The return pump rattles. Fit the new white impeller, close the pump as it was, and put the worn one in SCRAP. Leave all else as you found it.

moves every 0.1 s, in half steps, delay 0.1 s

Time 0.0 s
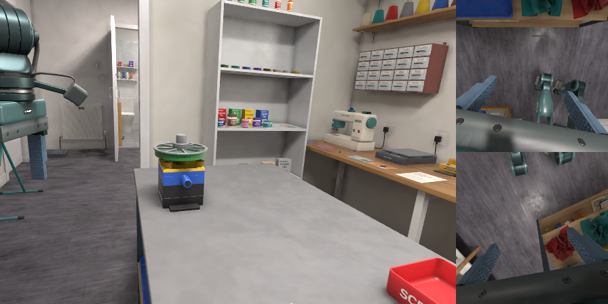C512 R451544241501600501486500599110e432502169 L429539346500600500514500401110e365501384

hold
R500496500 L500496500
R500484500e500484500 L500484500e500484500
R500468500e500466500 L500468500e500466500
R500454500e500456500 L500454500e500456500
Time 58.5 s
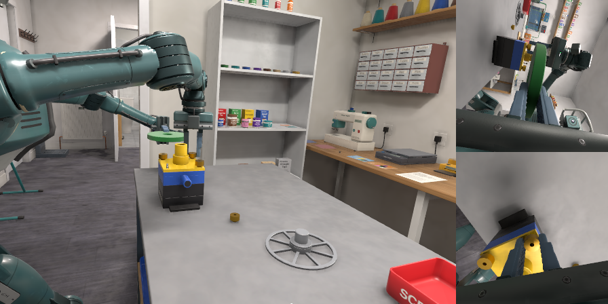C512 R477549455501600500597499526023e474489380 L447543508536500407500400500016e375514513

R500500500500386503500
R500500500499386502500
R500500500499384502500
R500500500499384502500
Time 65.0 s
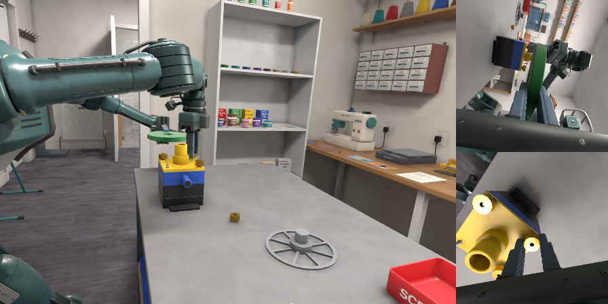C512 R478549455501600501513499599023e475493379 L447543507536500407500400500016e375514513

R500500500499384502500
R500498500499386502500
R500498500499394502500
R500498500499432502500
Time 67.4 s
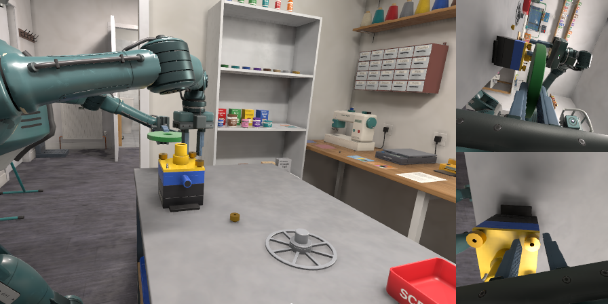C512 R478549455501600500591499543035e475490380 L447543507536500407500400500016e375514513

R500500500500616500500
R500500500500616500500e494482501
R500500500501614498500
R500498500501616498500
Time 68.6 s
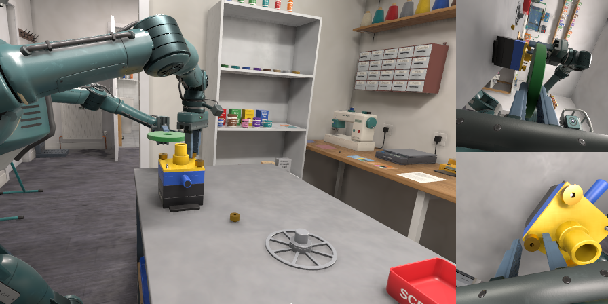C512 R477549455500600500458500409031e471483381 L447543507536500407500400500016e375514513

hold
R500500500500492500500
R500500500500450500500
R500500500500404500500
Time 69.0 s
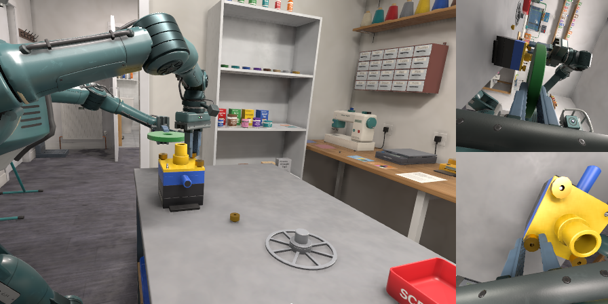C512 R477549455500600500454500411023e472483381 L447543507536500407500400500016e375514513

R500500500500384500500
R500500500502380501500
R500500500500378503500e504510498
R500500500499378502500
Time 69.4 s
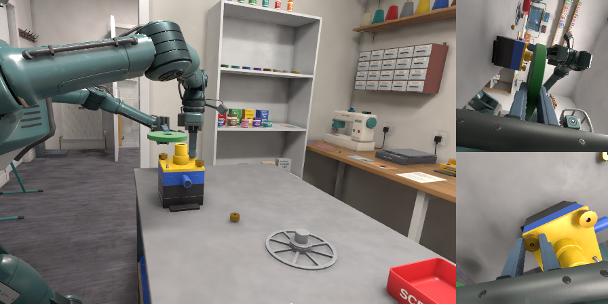C512 R477549455500600500526500403023e473485380 L447543508536500407500400500016e375514513

R500500500500380500500
R500500500502378501500
R500500500499378502500
R500500500499378502500
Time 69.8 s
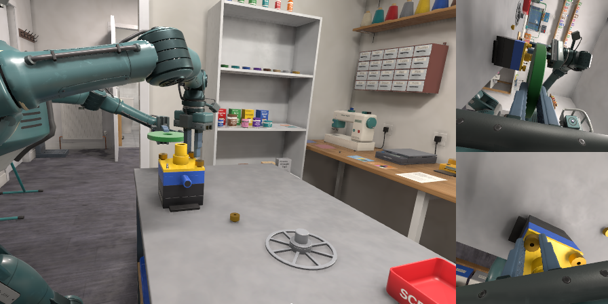C512 R477549455501600500592500460023e474488380 L447543508536500407500400500016e375514513

R500500500500378503500
R500500500500380503500
R500500500500380503500
R500500500499378502500
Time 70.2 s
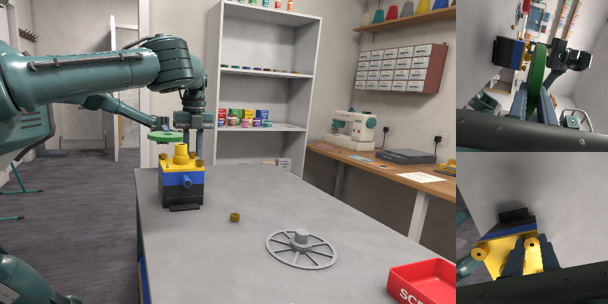C512 R478549455501600500583499556023e475491379 L447543508536500407500400500016e375514513

R500500500499378502500
R500500500499378502500e500502500
R500498500499378502500
R500498500499378502500
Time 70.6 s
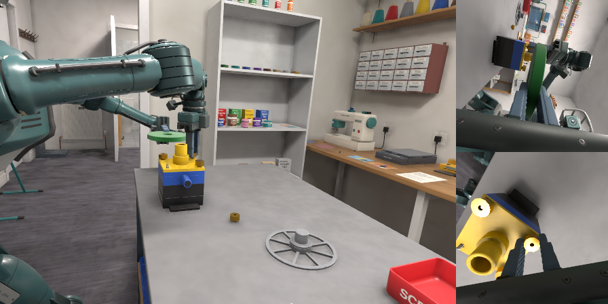C512 R478549455501600501507499600023e476493379 L447543507536500407500400500016e375514513

R500498500499380502500
R500496500499380502500
R500494500499378502500
R500496500500386500500
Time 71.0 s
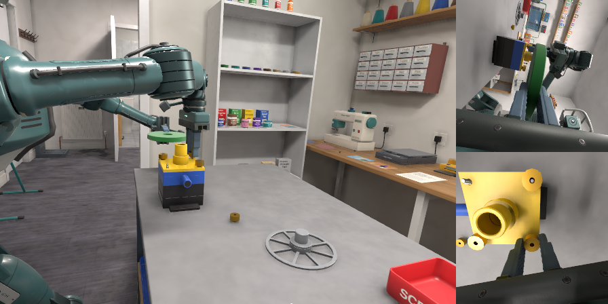C512 R478549455500600501435499576023e476494379 L447543508536500407500400500016e375514513

R499496502500428500500
hold
hold
hold
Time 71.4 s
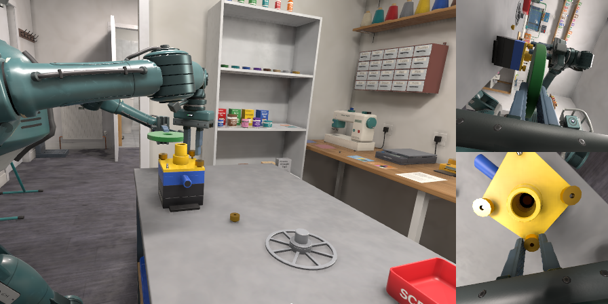C512 R478548455500600500405500531023e476495380 L447543508536500407500400500016e375514513

R498490499
R503478495500506500500
R522470479500540500500
R543472460500576500500
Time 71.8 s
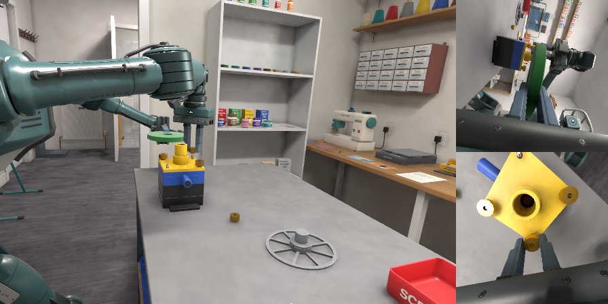C512 R479544453500600500409500542023e476493378 L447543508536500407500400500016e375514513

R560488442500598500500
R569506434498608499500
R572522433498612499500e525498440
R570530435500612500500
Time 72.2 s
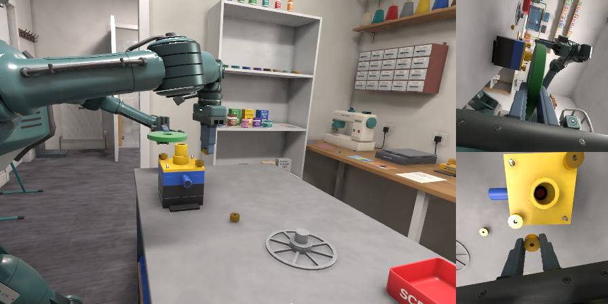C512 R493544440500600500465500594023e482492365 L447543508536500407500400500016e375514513

R568538435500612500500
R565546436498612499500
R563550439498612499500
R563550439500612497500
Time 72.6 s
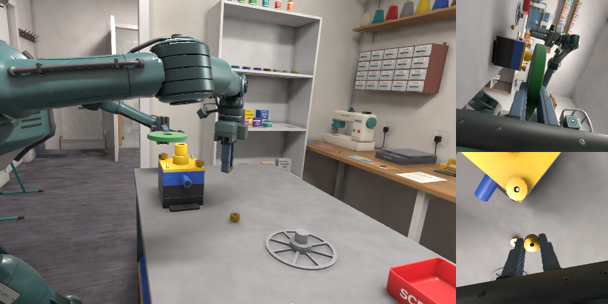C512 R506552428500600500536500593023e485494357 L447543508536500407500400500016e375514513

R563552442501612498500
R563552442500612500500
R559552444500608500500e506514475
R553552449498600499500e502514477
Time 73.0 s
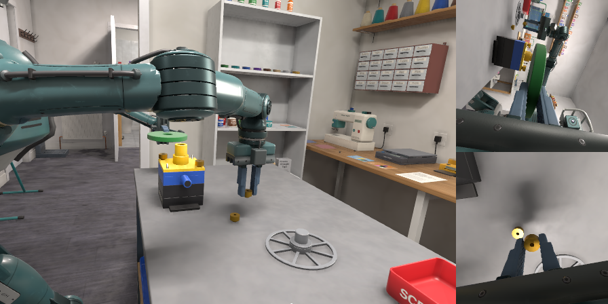C512 R519564415500600500593500536023e488499348 L447543507536500407500400500016e375514513

R539548462500586497500
R527548475498568499500
R514540488500540500500
R505532496
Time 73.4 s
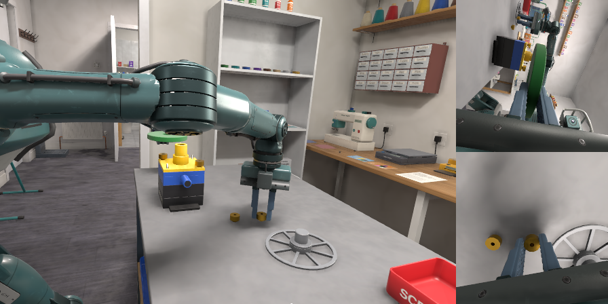C512 R527575408500600500597500477023e488504345 L447543508536500407500400500016e375514513

R500518500
hold
hold
R499504502500500500512
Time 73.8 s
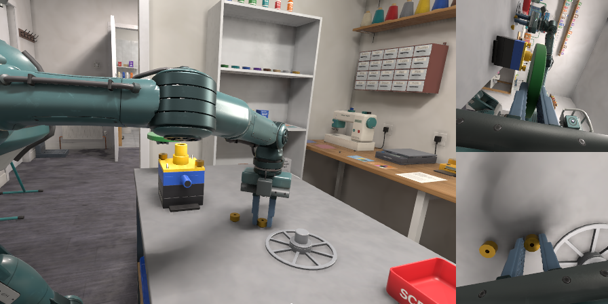C512 R528577407500600500597500477023e488505345 L447543507536500407500400500016e375514513

hold
hold
R498500499
R498496499
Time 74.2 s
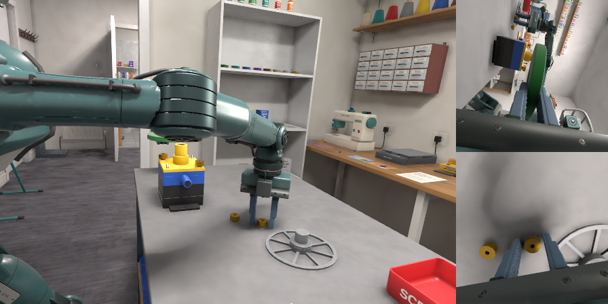C512 R527578408500600500597500476035e488506345 L447543508536500407500400500016e375514513

R500480500
R499460502500508500500
R483442510500542500500
R465434522500580500500
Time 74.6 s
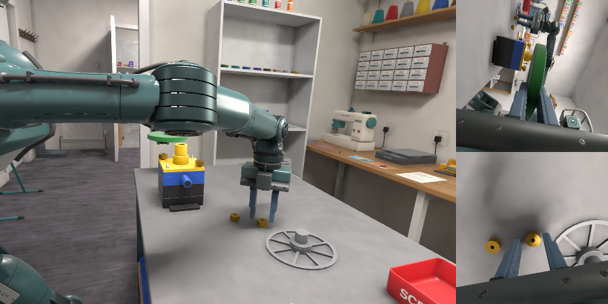C512 R527572408500600500596500471035e488504345 L447543508536500407500400500016e375514513

R450436533500600500500
R442442540498606499500
R437446541498608499500e492458519
R436446543500608500500e489454522
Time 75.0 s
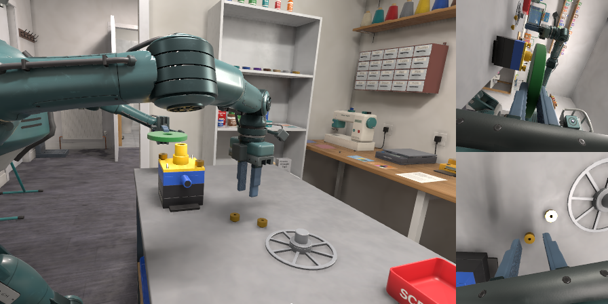C512 R516559415501600500552500414035e488495345 L447543508536500407500400500016e375514513

R437448541500608500500e487456525
R437448541500608500500e485456528
R437448541500608500500
R437448541500606500500
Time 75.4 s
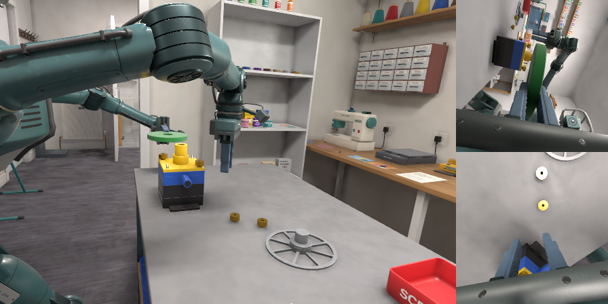C512 R502547424501600500475500403035e485486350 L447543507536500407500400500016e375514513

R438454539500602500500
R442460537500594500500
R454478531500580500500
R464494523500562500500
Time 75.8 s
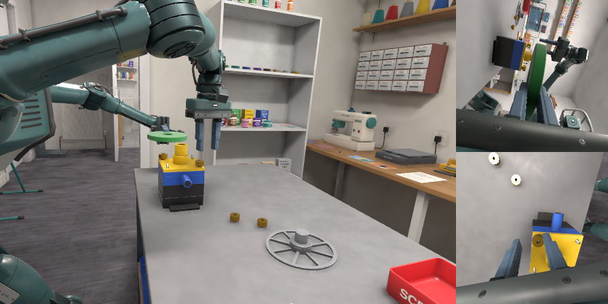C512 R488538433501600500414501449035e479476359 L447543508536500407500400500016e375514513

R481506513502536501500
R492512504
R500510500499502502500
hold
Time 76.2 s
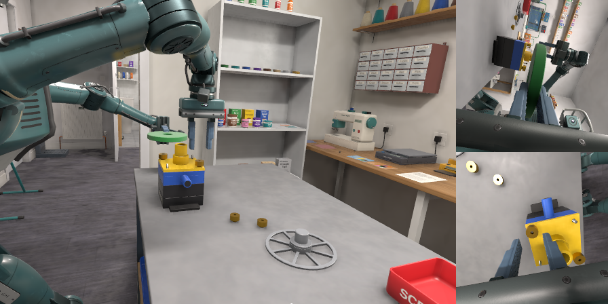C512 R485539435500600500407501464035e479475360 L447543507536500407500400500016e375514513

R500500500500500500500
R500500500
R500502500
R500516500
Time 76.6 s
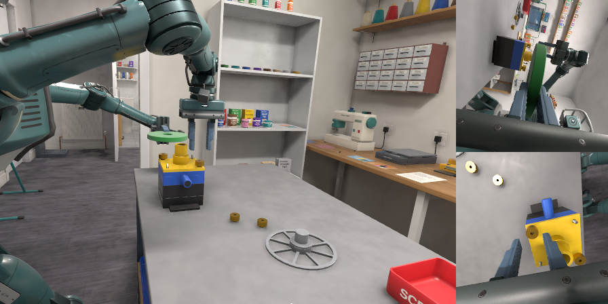C512 R485539435500600500407500464035e479475360 L447543507536500407500400500016e375514513

R498530499
R500540500
R500540500
R500532500
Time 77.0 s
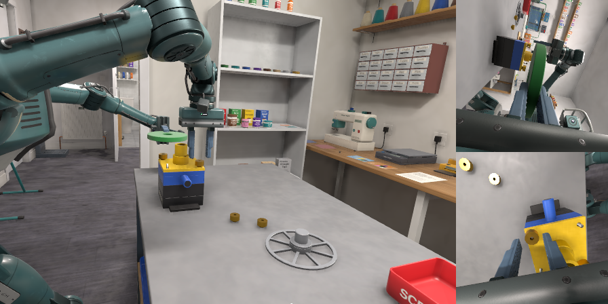C512 R485546435500600500407500464035e480478361 L447543507536500407500400500016e375514513

R500520500500500500464
R500510500
hold
hold
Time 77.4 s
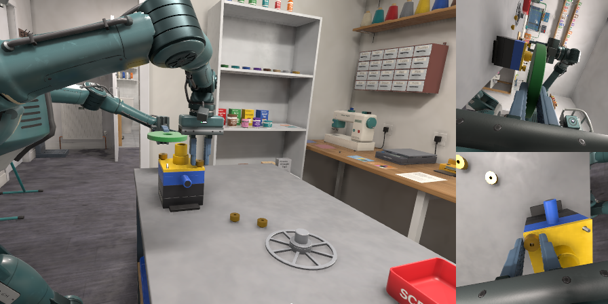C512 R485550435500600500407500464024e480480361 L447543508536500407500400500016e375514513

R500500500500492500500
R500500500500450500500
R500500500502404501500
R500500500502382501500
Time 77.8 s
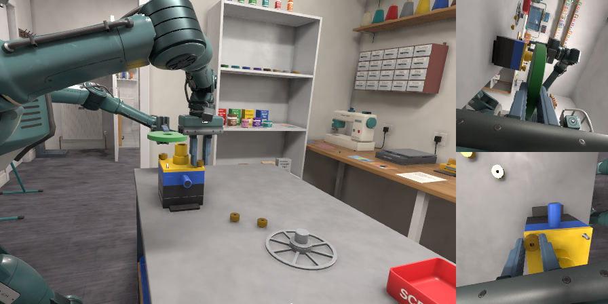C512 R485550435500600500425500434023e481482361 L447543508536500407500400500016e375514513

R500500500502378501500e506514495
R500500500500378500500
R500500500500380500500
R500500500499380502500
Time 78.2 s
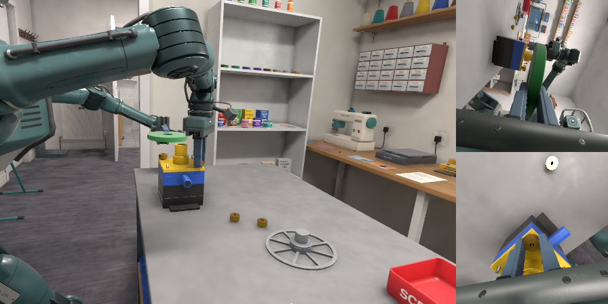C512 R485550435501600500494500400023e482484360 L447543507536500407500400500016e375514513

R500500500499378502500
R500500500499378502500
R500500500500378503500
R500500500500378503500e503508500
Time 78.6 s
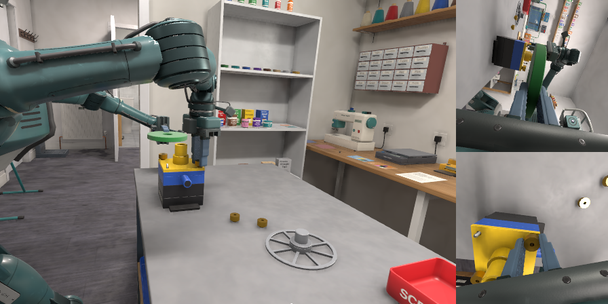C512 R485550435500600500582500442023e484489360 L447543507536500407500400500016e375514513

R499500502502378501500
R499500502502380501500
R499500502500380503500
R499500502500378503500
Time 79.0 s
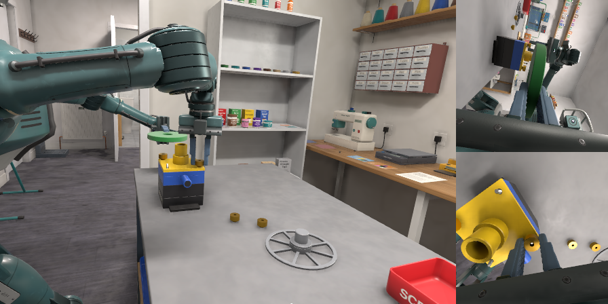C512 R485550435501600500596499527023e484491359 L447543507536500407500400500016e375514513

R499500502500378503500
R499500502500378503500
R499500502500378503500
R499500502499378502500
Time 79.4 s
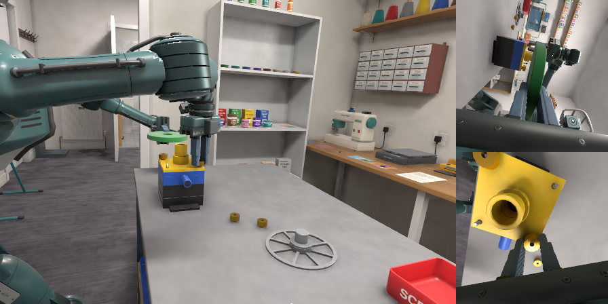C512 R485550435501600501548499588023e485493359 L447543507536500407500400500016e375514513

R499500502499378502500e500506500
R499500502499380502500
R499500502499378502500
R497500500499378502500
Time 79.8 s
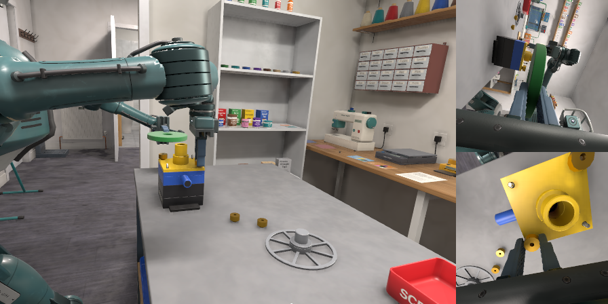C512 R485550435501600501462499592023e485495359 L447543507536500407500400500016e375514513

R497500500499386502500
R499500502499428502500
hold
hold
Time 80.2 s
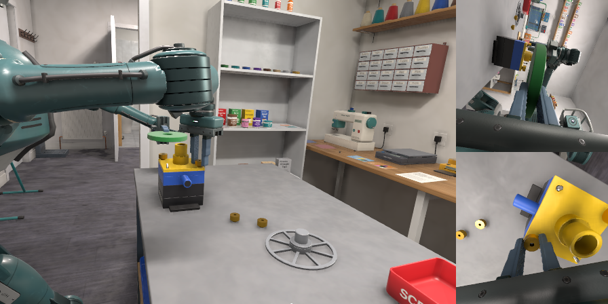C512 R485550435500600501413500550023e485497359 L447543507536500407500400500016e375514513

R500500500500500500500
hold
hold
R500500500500500500512
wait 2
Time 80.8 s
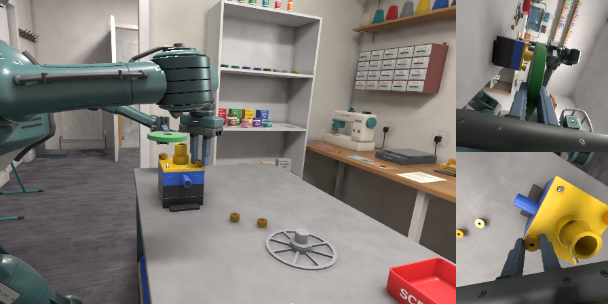C512 R485550435500600501413500549029e485497359 L447543508536500407500400500016e375514513

hold
R498500499500508500500
R500500500500548500500e499490502
R500500500500592500500
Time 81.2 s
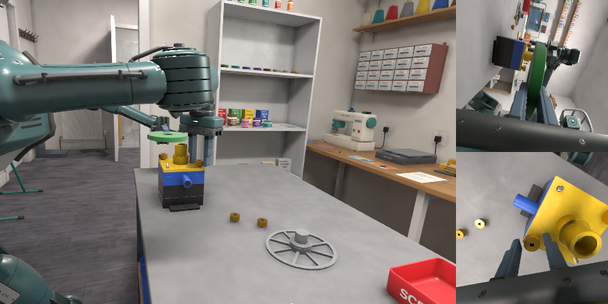C512 R485550435500600501416500555035e485496359 L447543508536500407500400500016e375514513

R500500500500612500500
R500500500500614500500
R500500500500616500500
R500500500500616500500
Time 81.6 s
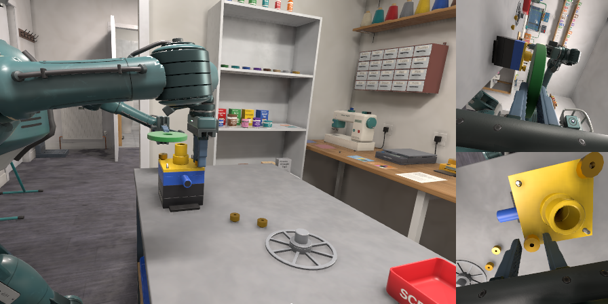C512 R485550435500600501482499598035e485495359 L447543508536500407500400500016e375514513

R500500500500616500500e497486500
R500500500500616500500
R500500500498616499500
R500500500498616499500
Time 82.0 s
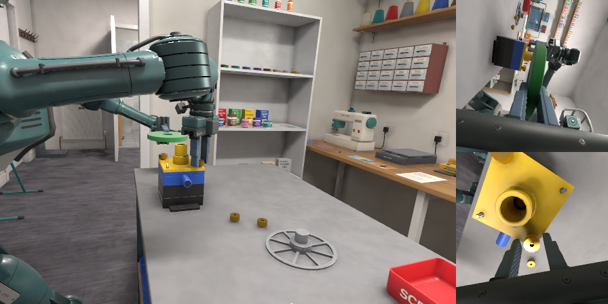C512 R485550435500600501563500578035e484492359 L447543507536500407500400500016e375514513

R500500500500616500500
R500500500500614500500
R500500500500614500500
R499500502500616497500e495482504
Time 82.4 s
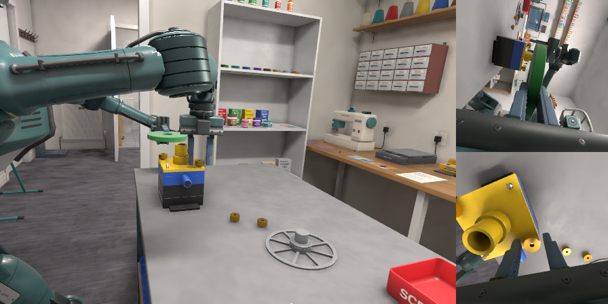C512 R485550435500600500600500504035e484491359 L447543507536500407500400500016e375514513

R500500500500616497500
R500500500500616500500
R500500500500616500500
R500500500500616500500
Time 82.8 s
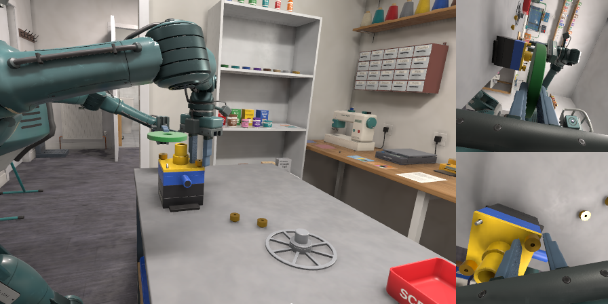C512 R485550435500600500568500427035e483488360 L447543508536500407500400500016e375514513

R500498500500616500500
R501500498500614500500
R500500500498614499500e492478504
R499500502498608499464
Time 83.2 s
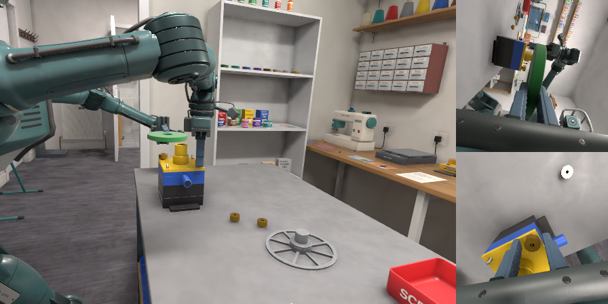C512 R485550435500600501490500401035e482484360 L447543507536500407500400500016e375514513

R500498500500570500500
hold
hold
hold
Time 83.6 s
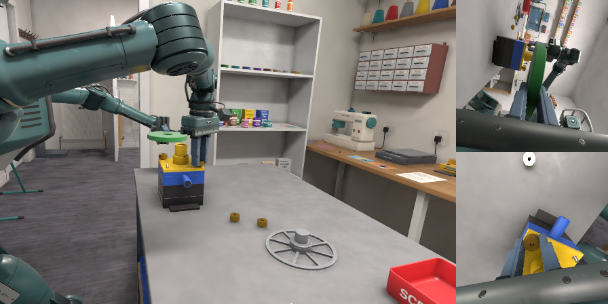C512 R485550435500600500450500413024e482483360 L447543508536500407500400500016e375514513

hold
R500500500500492500500
R500500500500452500500
R500500500500410500500
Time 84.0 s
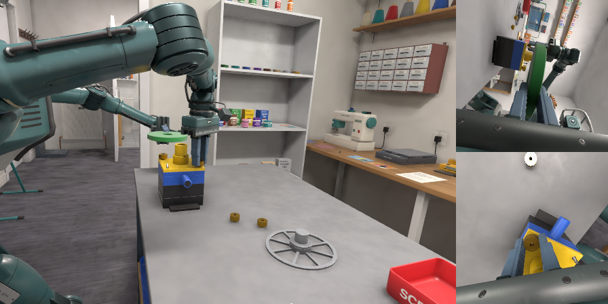C512 R485550435500600500456500410023e482483360 L447543507536500407500400500016e375514513

R500500500500390500500
R500500500500386500500
R500500500500384500500
R500500500502384501500
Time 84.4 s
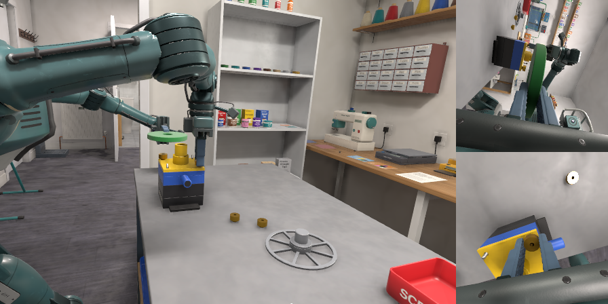C512 R485550435500600500534500406023e483486360 L447543507536500407500400500016e375514513

R500500500502384501500
R500500500502384501500e503508500
R499500502500384503500
R499500502500384503500
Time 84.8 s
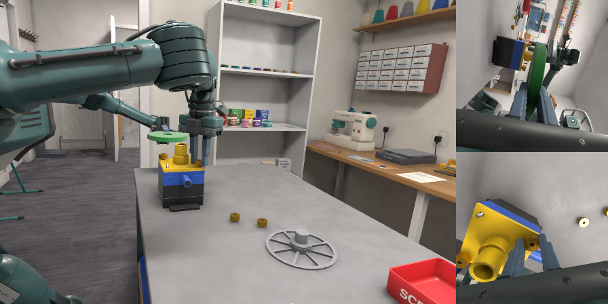C512 R485550435501600500597499475023e484489359 L447543507536500407500400500016e375514513

R499500502500384503500
R499500502500384503500
R499500502500384503500
R499500502500384503500
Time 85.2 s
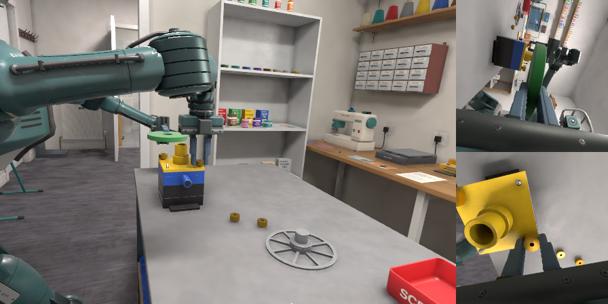C512 R485550435501600500588499548023e484492359 L447543507536500407500400500016e375514513

R499500502500384503500e501506498
R499500502500384503500
R499500502499384502500
R497500500499384502500
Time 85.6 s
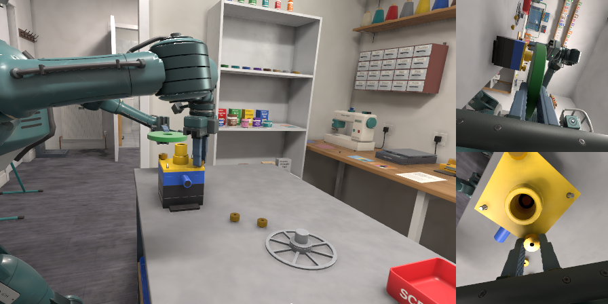C512 R485549435501600501522499598023e485493359 L447543507536500407500400500016e375514513

R497500500499384502500
R497500500499384502500
R497500500499384502500
R497500500499392502500
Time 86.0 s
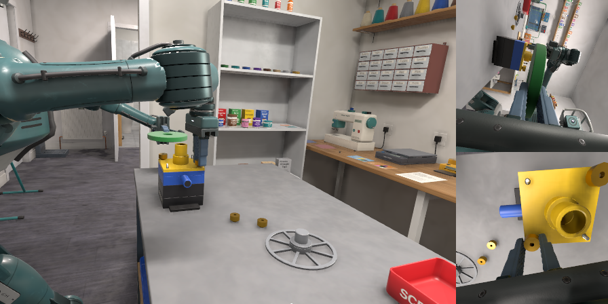C512 R485549435501600501440500580023e485496359 L447543507536500407500400500016e375514513

R498500499499432502500
hold
R498500499497496500500
hold
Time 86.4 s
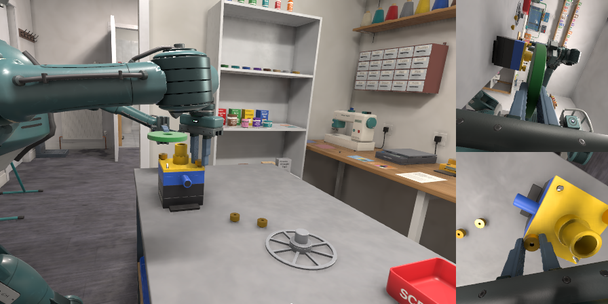C512 R485549435500600501413500550023e485497359 L447543508536500407500400500016e375514513

R498500499499500502512
hold
R500500500
hold
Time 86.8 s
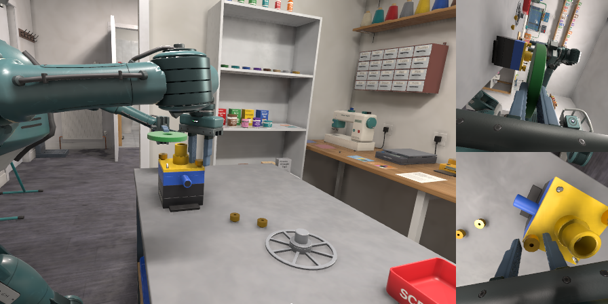C512 R485549435500600501413499550035e485497359 L447543508536500407500400500016e375514513

R500500500498508499500
R500500500498548499500e498488503
R500500500500590500500
R500498500501610498500
